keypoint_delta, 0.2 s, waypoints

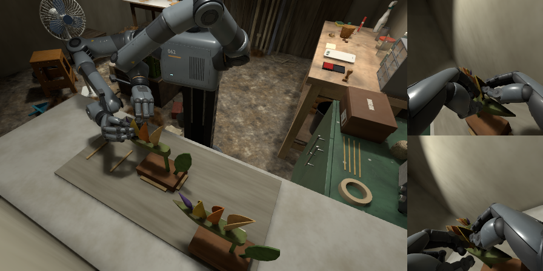R -224 477 490, 98 -1 -18, -18 -13 -97, 0, tips 17 40 123, 24 52 124, 6 53 124, -14 43 56. L -205 479 529, -1 82 -57, -48 50 72, 14, tips 17 -31 123, 25 -62 125, 6 -62 124, -13 -40 67. Base. Camera 691, 3 71 70, 100 -4 0

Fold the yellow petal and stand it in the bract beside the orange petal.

R503511499t503519492i499488495m500493496r500499500 L500500500t500500500i500499500m500500500r500500500
